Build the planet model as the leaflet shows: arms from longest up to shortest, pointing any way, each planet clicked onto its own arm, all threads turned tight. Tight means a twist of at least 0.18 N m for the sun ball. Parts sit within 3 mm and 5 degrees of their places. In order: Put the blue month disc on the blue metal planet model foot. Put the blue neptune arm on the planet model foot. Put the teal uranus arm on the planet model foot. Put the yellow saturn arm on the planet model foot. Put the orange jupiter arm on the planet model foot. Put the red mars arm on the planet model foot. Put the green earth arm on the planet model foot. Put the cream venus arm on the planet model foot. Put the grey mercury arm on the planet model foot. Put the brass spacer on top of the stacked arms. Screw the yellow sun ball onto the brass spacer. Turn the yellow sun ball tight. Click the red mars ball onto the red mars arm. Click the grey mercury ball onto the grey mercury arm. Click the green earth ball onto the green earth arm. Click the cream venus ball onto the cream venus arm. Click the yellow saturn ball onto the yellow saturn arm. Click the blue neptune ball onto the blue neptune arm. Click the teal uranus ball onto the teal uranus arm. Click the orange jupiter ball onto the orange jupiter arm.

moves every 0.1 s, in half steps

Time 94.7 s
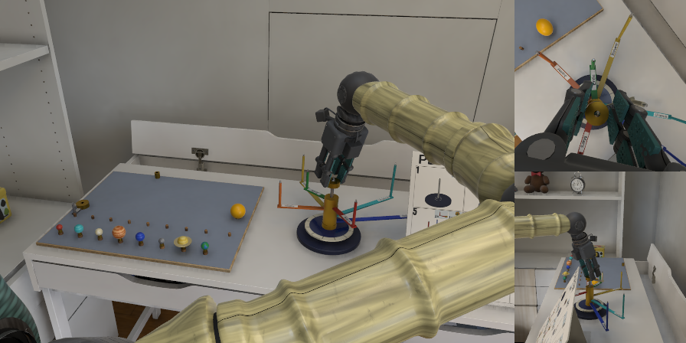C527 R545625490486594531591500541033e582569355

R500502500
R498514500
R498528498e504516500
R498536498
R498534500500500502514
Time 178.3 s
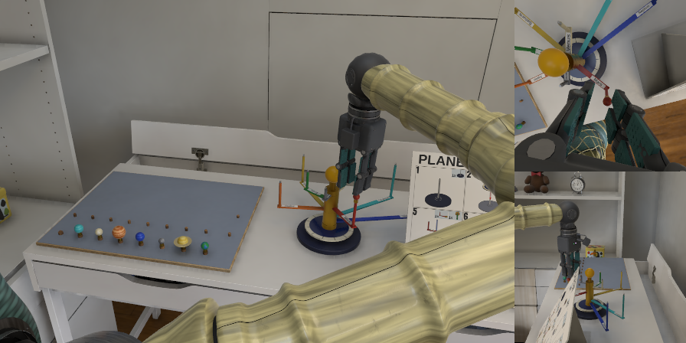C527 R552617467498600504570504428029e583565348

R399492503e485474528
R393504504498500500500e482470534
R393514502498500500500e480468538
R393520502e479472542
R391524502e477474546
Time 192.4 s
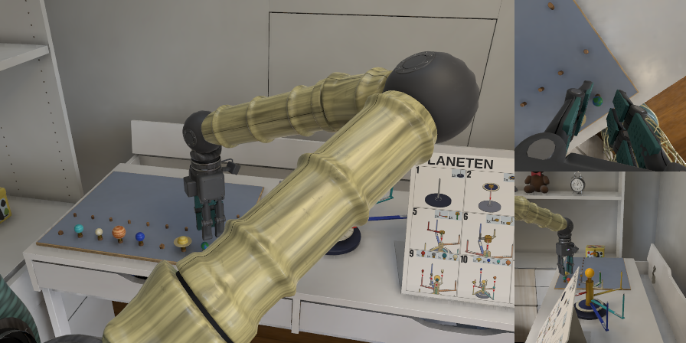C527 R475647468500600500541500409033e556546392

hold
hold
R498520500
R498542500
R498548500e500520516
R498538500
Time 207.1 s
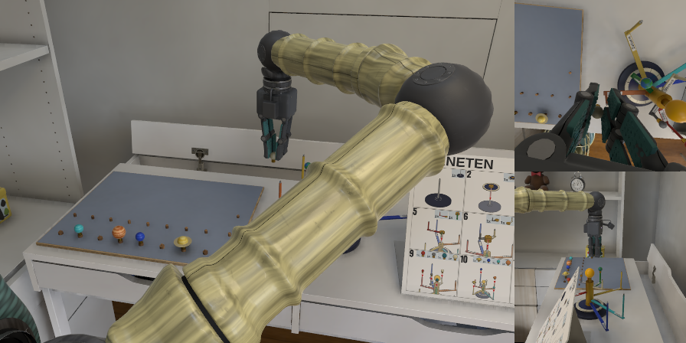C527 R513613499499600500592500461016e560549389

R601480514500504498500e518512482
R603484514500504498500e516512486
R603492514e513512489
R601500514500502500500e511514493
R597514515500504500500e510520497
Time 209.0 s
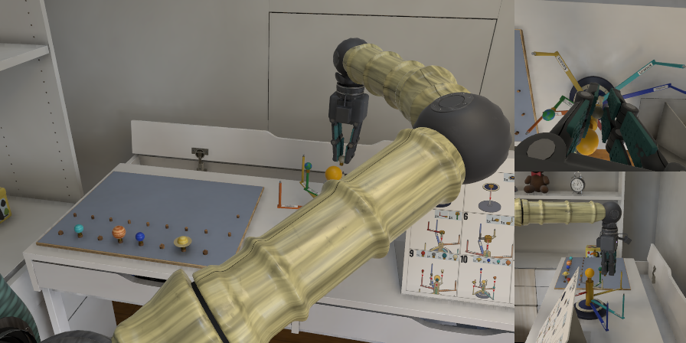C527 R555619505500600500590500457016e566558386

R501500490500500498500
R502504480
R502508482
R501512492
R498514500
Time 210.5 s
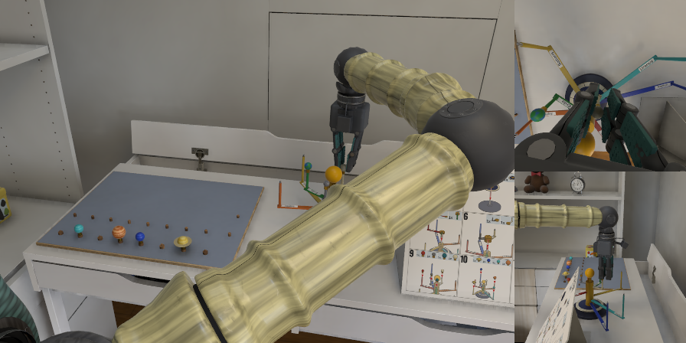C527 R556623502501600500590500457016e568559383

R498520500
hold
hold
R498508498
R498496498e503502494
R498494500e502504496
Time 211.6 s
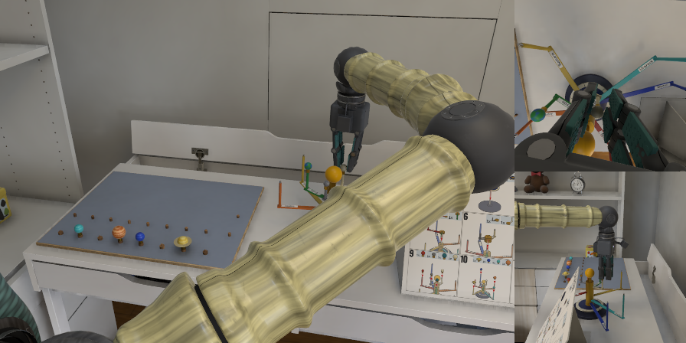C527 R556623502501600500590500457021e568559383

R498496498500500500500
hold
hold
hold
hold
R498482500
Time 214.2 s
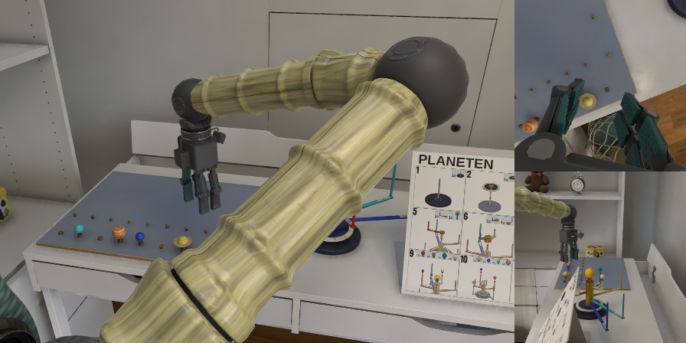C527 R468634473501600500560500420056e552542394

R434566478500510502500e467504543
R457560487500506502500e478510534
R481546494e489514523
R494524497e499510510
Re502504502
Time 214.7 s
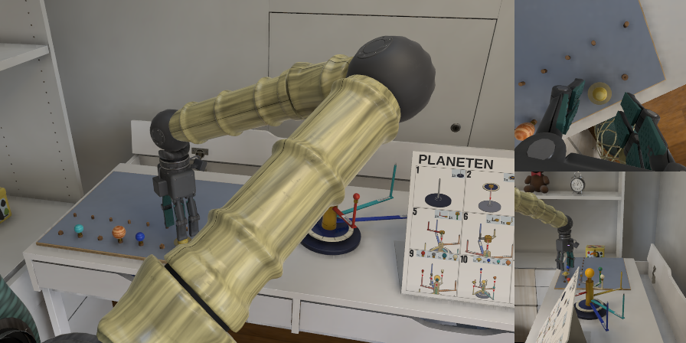C527 R458647470500600500556500417056e546544402

hold
hold
R500522500
R498542500
R498546500e496520518
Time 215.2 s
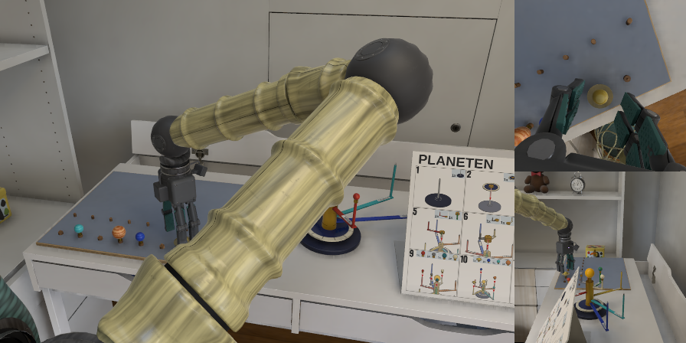C527 R458652470500600500556500417056e546545404

R498538500e498520514
R500522498e499512508
Re500502502
hold
R500500500500500500460
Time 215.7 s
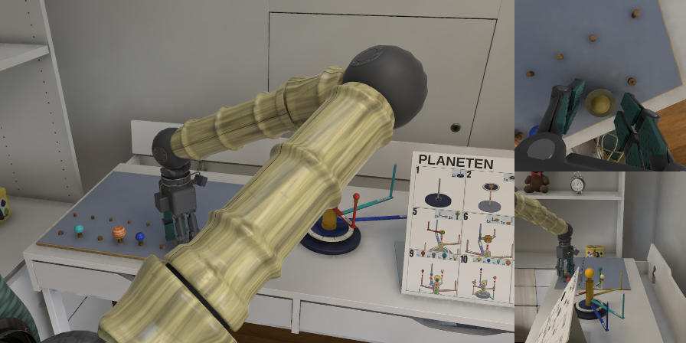C527 R458657469500600500556500417056e545547406

R500500500500500500460
R500500500500500500460
R498498500500500500460
R498500500500500500490
R500500500500500498490
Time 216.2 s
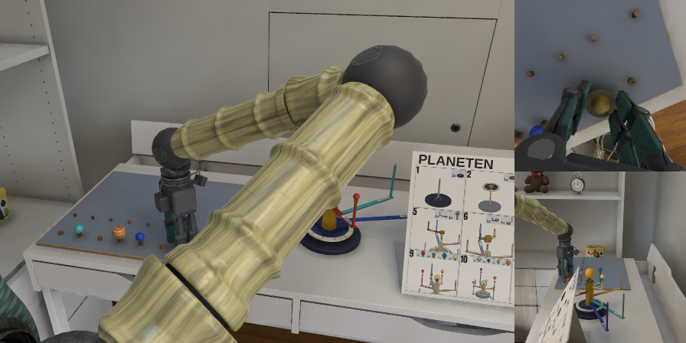C527 R458657469500600500556500417039e545547406

R500500500500500500490
hold
hold
hold
hold
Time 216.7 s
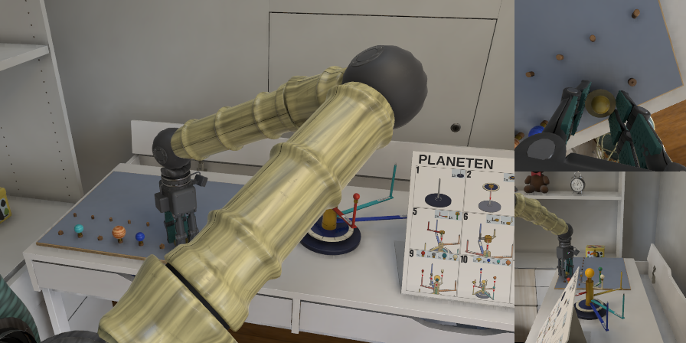C527 R458657470500600500556500417039e545547406

R500484500
R504468502e503490488
R519452514e512490479
R539444527e519492472
R558446541e524498470
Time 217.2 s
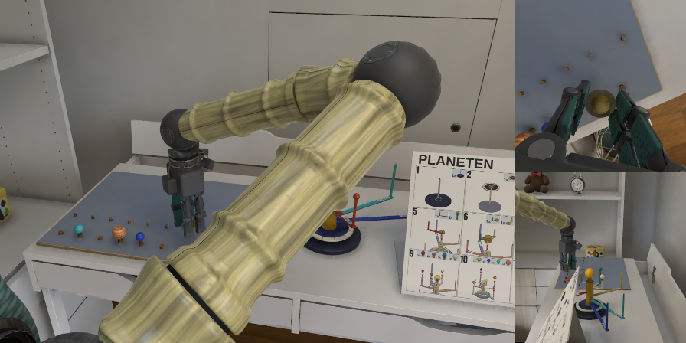C527 R464646474499600500556500417039e548545401

R571454548e525504473
R576460553e523506478
R578464553e518506482
R578468555e514508487
R580470555e511508491
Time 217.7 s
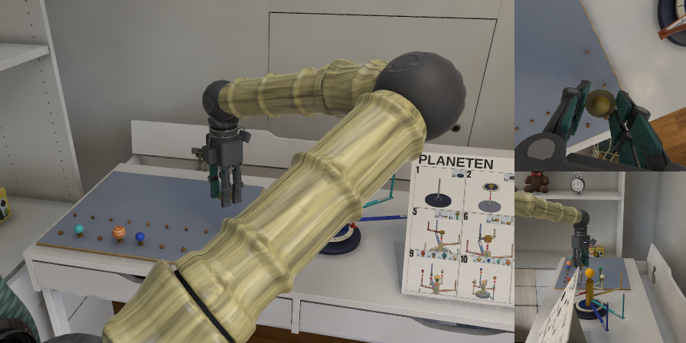C527 R483637487499600500557500418039e554547395

R580472555e509508495
R580472555e506508499
R580472557e504510502
R580472557e499508506
R580474555e497508510
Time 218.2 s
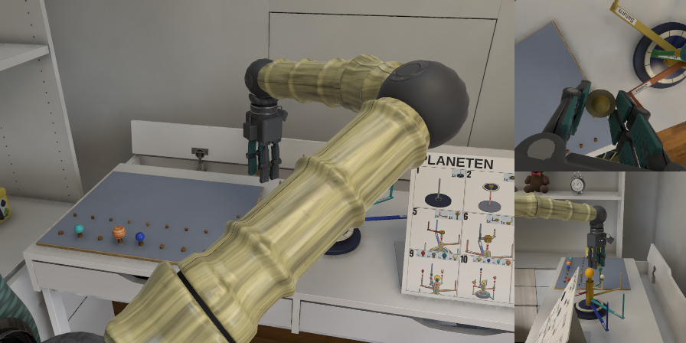C527 R508629504499600499556500417039e556550395

R580474555e494508513
R580474557e490508519
R580474557e487510523
R578474555e485510526
R574476553e483512528
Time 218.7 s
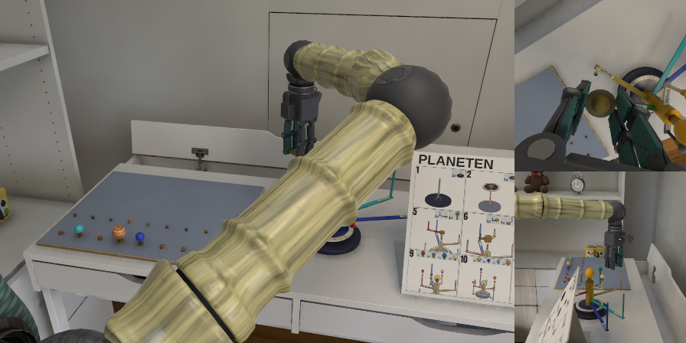C527 R528623518499600499556500417039e553553401

R558480543
R537488528
R519492514
hold
hold
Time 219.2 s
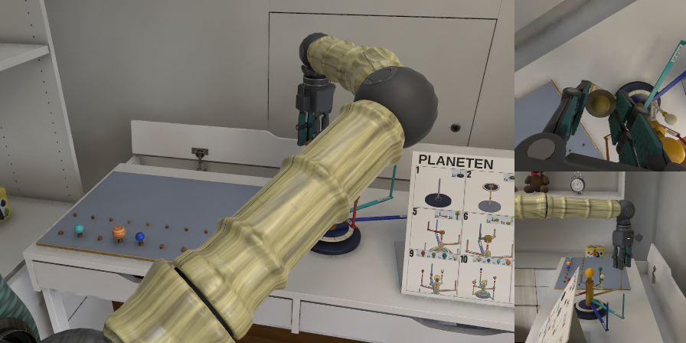C527 R538620525500600500556500417039e550554405

hold
R486500502
R475500505498500498500
R473504507
R477506505498500498500
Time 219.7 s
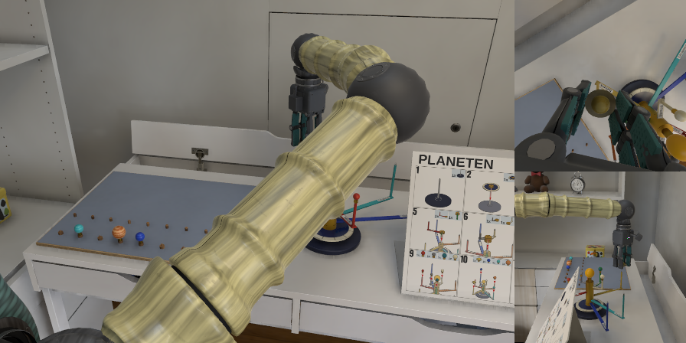C527 R533620526501600499556498417039e548553407

R488510501
R496512500
R498512500
R498510500
hold
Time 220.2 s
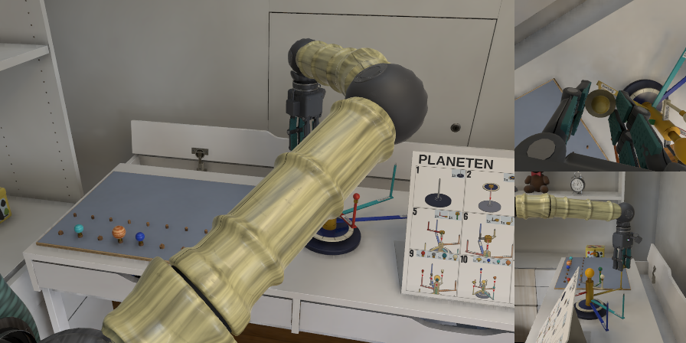C527 R532623526501600499556498417039e547554408

hold
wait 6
R500504500
R500512500
R498518500
R498522500e506516503
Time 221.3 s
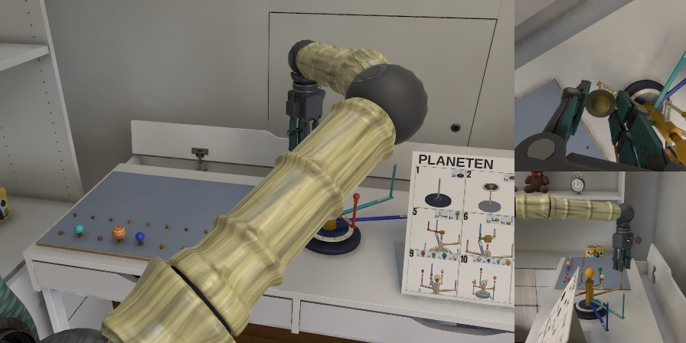C527 R532624526501600499556499417039e547554408

R500524498e506516503
hold
hold
hold
R500514498
R500506498
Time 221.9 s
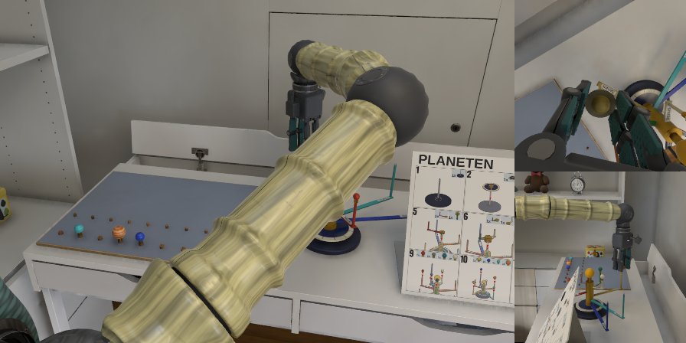C527 R532624526502600499556499417039e548555408

R500498500
R500492500
R498492500
hold
hold
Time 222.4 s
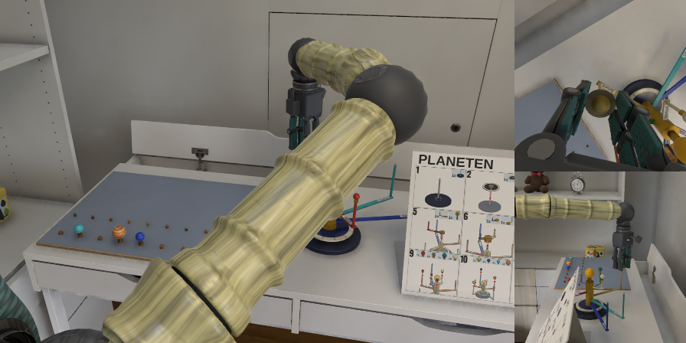C527 R532623526501600499556498417039e547554408

hold
R500506498
R500512498
R498516500
R498518500
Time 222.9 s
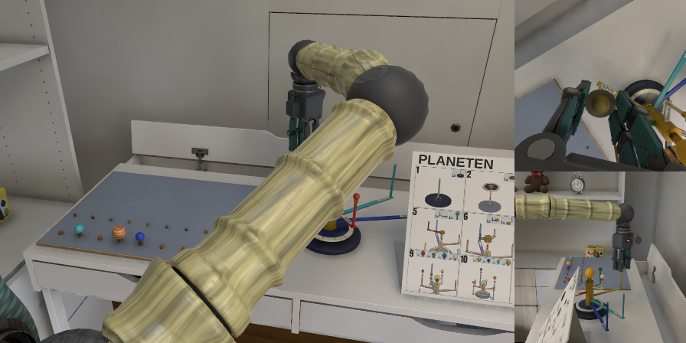C527 R532624526501600499556499417039e548555408

R500524500
R500530498
R500530498
hold
hold
R500518498
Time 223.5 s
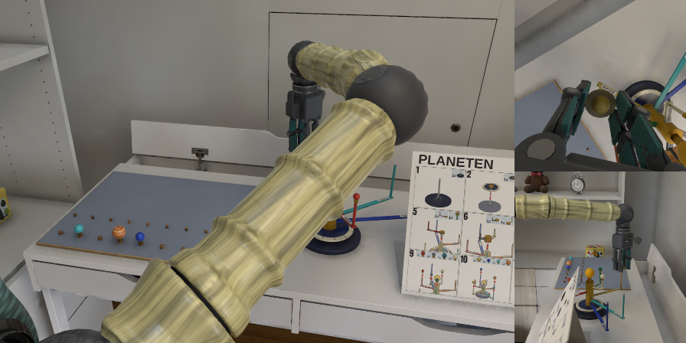C527 R532624526502600500556499417039e548555408

R500510498
R500500498e502506502
R500492498
hold
R498492500
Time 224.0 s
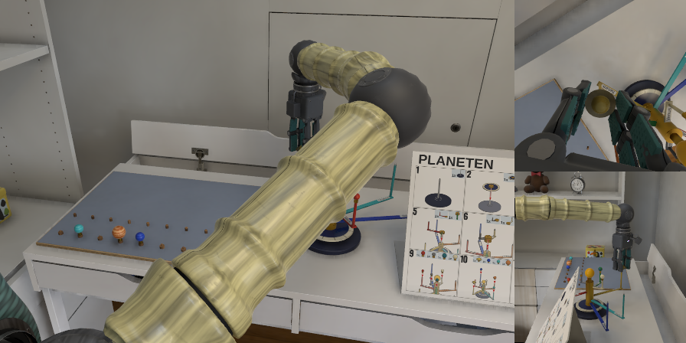C527 R532624526501600500556499417039e548555407

hold
hold
R498492500498500498514
hold
hold
R500502498498500500500
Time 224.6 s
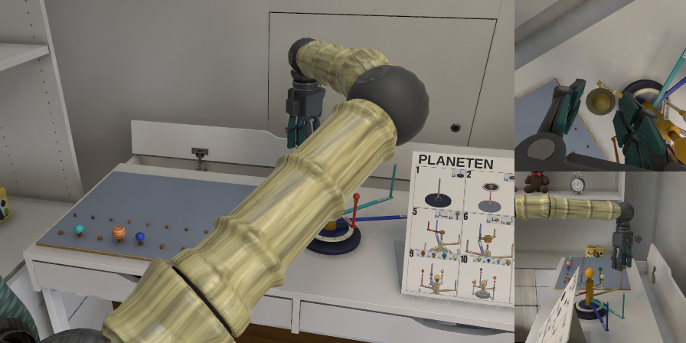C527 R532623526501600499556499417053e548555408

hold
hold
hold
R494480499
R487466494500500500483
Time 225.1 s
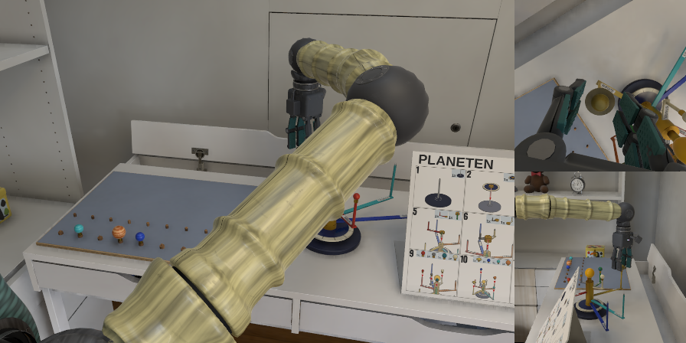C527 R532622526501600498556498417053e548554408

R456468479
R424482463e506478481
R407498455e508480479
R403514451e506484483
R403524451e501486488
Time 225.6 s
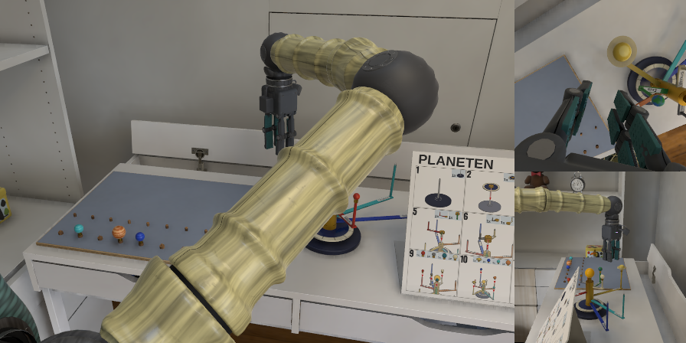C527 R513619516502600499556498417036e549548403

R403530453e499490494
R403532453500500502500e496490498
R405534453e494492501
R405534453e489492507
R405536453e485492510
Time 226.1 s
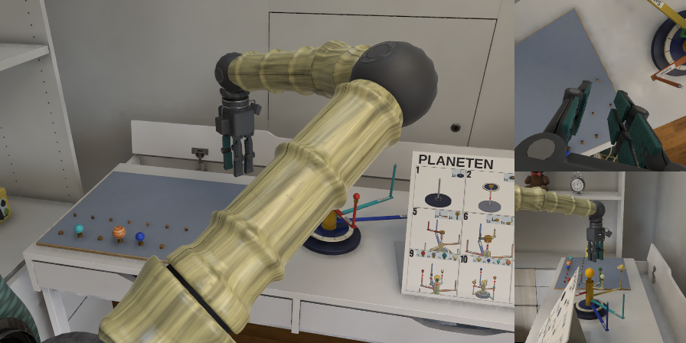C527 R487627503501600499556499417036e547545403

R405536453e482492514
R405534453500500502500e478492518
R405534453e473492521
R405536453e469492525
R405536453e467492526
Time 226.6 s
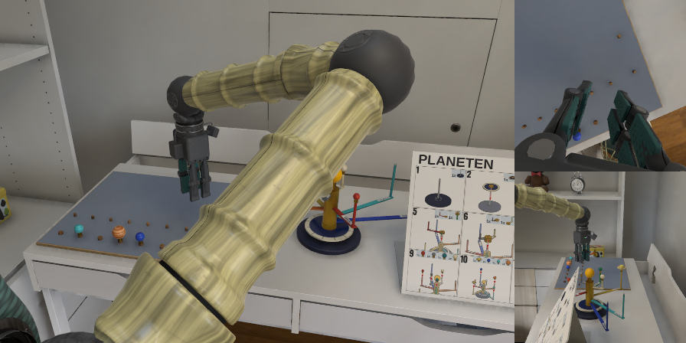C527 R461637490501600500556499417036e540542408

R405536453e462492530
R407534455e458494531
R410532458502500502500e456494531
R429526466e461494526
R452516476e474496517
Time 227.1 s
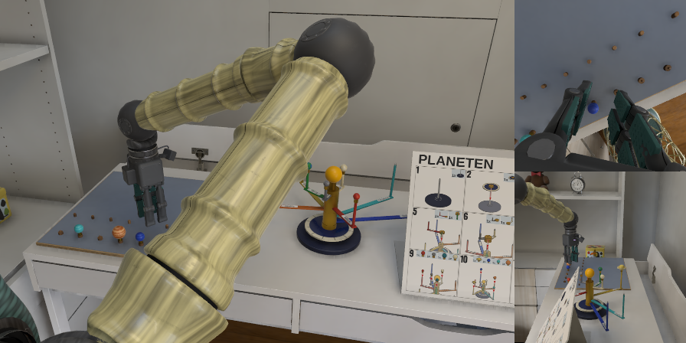C527 R439645479500600500556500417036e528540416

R475508489e487500509
Re498502504
hold
hold
hold
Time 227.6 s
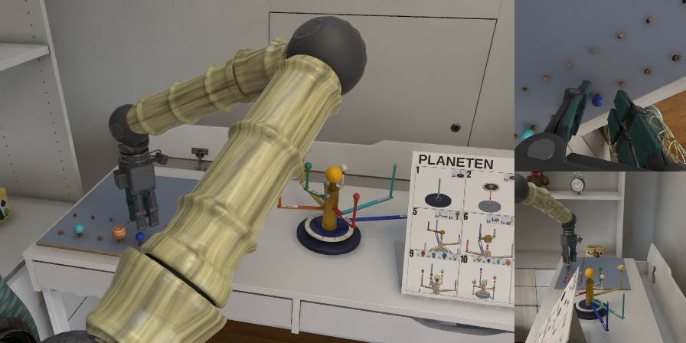C527 R435647477500600500556500417036e526540417

hold
hold
R500500500
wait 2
R500522500
R500544500e494518515
R498548502e494524517
R500540502e492518515
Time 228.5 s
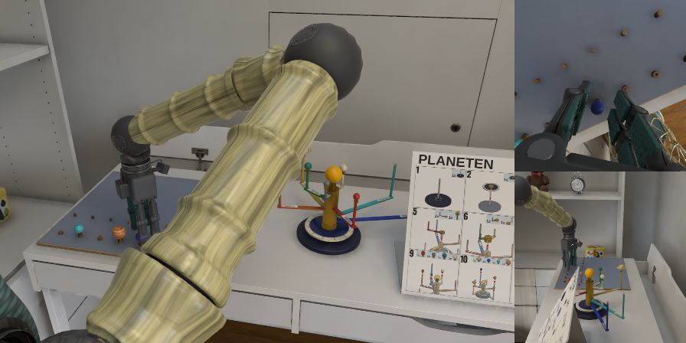C527 R434654478500600500556500417036e525543419

R500522498e497510508
Re500502502
R500500500
R500500500500500500464
hold
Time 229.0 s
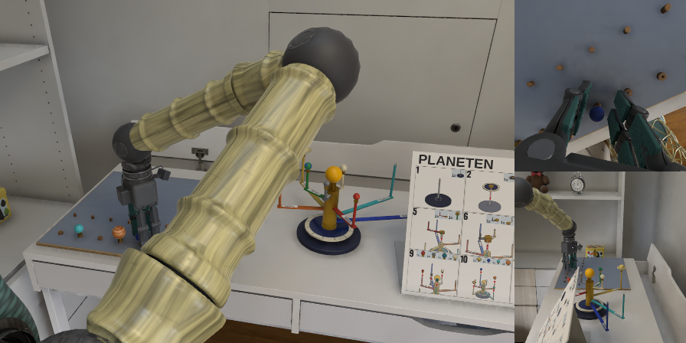C527 R435657477500600500556500417034e525544420

hold
hold
hold
hold
R500482500
R502462500e506486487
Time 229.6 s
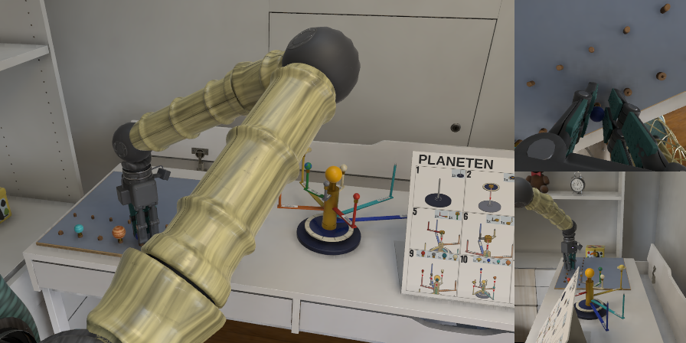C527 R435656477500600500556500417019e525543420

R510436501e515478476
R524418503e526472463
R546412505e540474452
R568418506e549482445
R583430510e555490444
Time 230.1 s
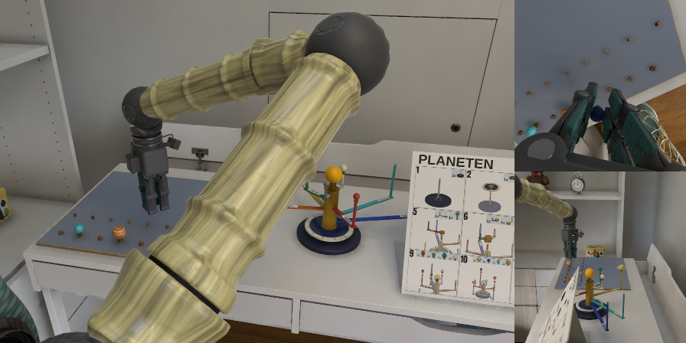C527 R445635478499600500556501417019e534537409

R593440511e557498444
R599452511e555504446
R601460512e552510448
R603466514e550514451
R605470512e548516453
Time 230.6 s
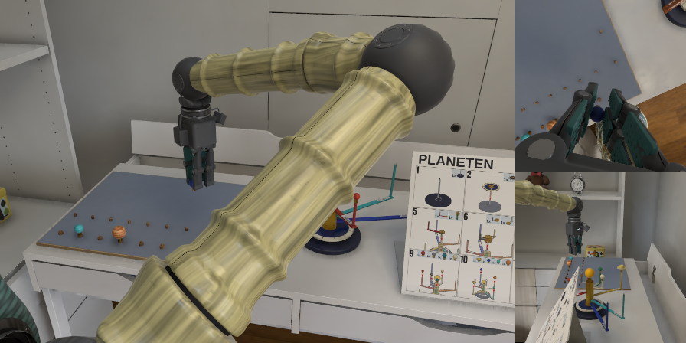C527 R472622482499600500556501417019e550539394

R605474512e543516455
R607476512e539518458
R607476514e537518460
R607478512e532518463
R607478512e530518465
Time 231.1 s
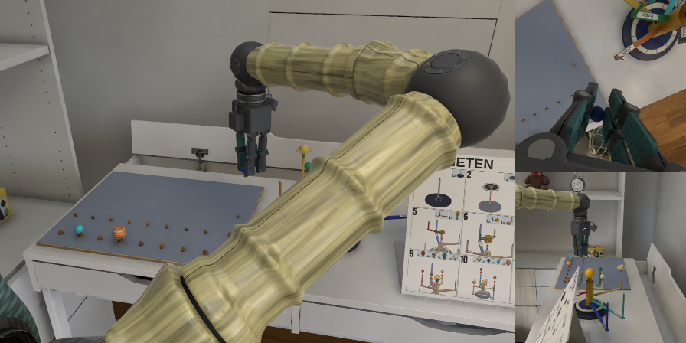C527 R501616485499600500556501417019e562544382

R607478514e526518469
R607476514e521514472
R607476512e519514476
R605476512e516514480
R605478514e514514485
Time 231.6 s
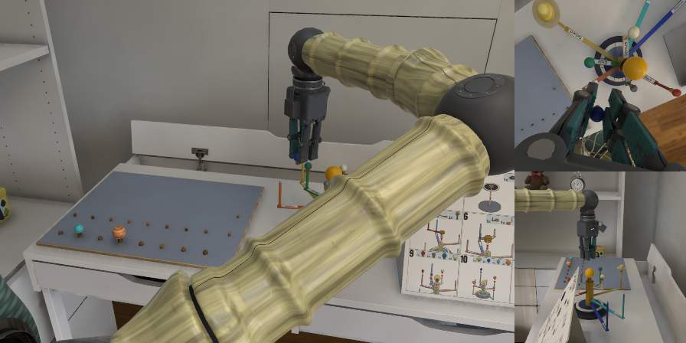C527 R531610489499600500556501417019e568549374

R607476514e511512491
R607476514e509512493
R607478514
R607478514
R607480514e499506508
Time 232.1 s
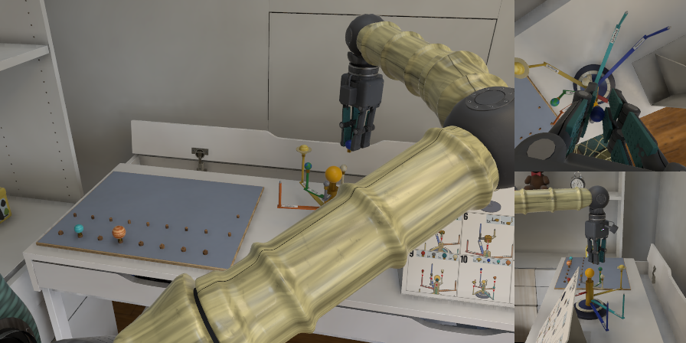C527 R561604493499600500556501417019e570552373

R605482514e498510514
R607490514e496508520
R607498514e493510525
R607508516e490516531
R601524516e492520535
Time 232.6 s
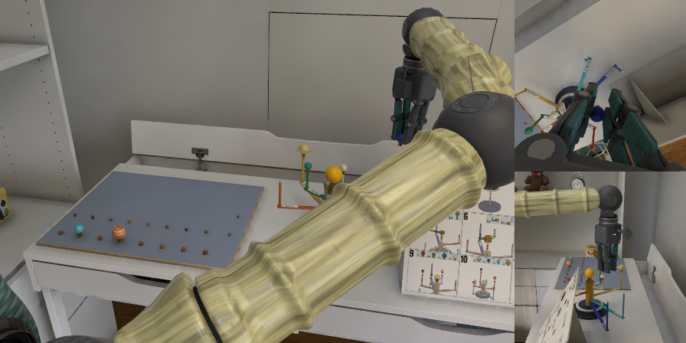C527 R588602496499600500556500417019e569555379

R587550514e496528532
R567570512e501536524
R540568507
R514552504
R500526502
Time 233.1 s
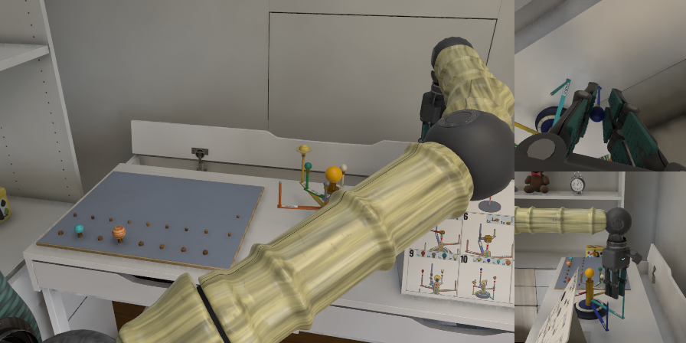C527 R607618498500600500556500417019e569563384

hold
hold
hold
hold
hold
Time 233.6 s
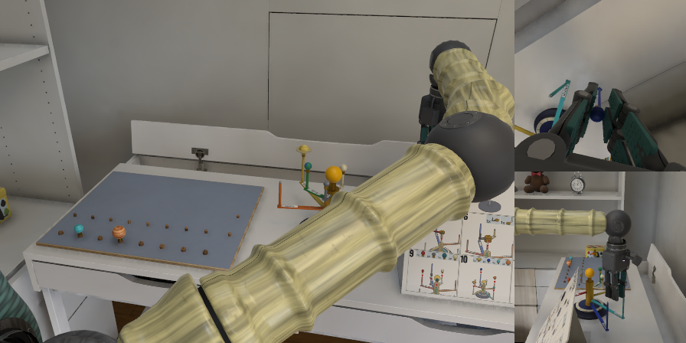C527 R607619498500600500556500417019e569563384

R498500500
hold
hold
hold
hold
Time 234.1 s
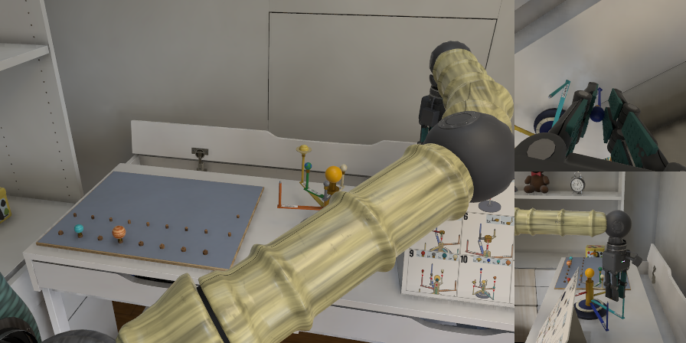C527 R607619498500600500556500417019e569563384

R493498493496500498500
R489500487494500497500
R492504485494500497500
R495508487494500497500
R497510494
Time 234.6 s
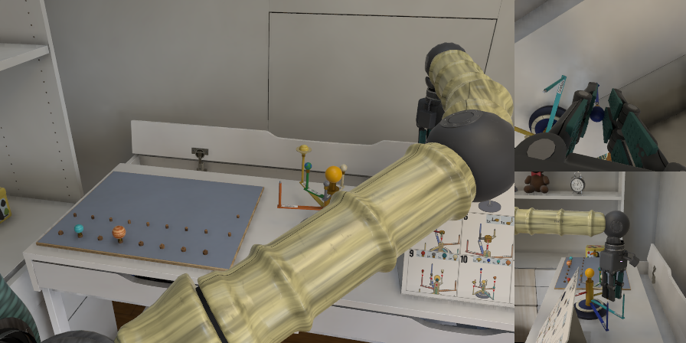C527 R606620496502600497556496417019e569562383

R496510500
R498510500
R500510500
hold
hold
